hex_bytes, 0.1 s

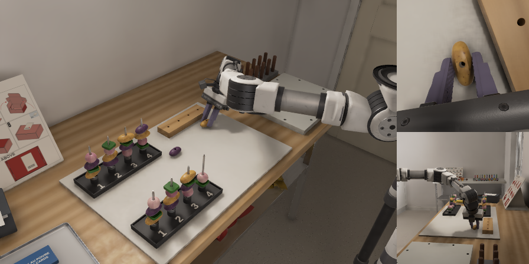R 69 793 1175, -33 90 -27, -63 0 77, 25. Base. Camera 1643, 3 58 81, 100 -5 0

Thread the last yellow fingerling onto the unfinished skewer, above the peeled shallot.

87A7BD79F800800800CD4800800800
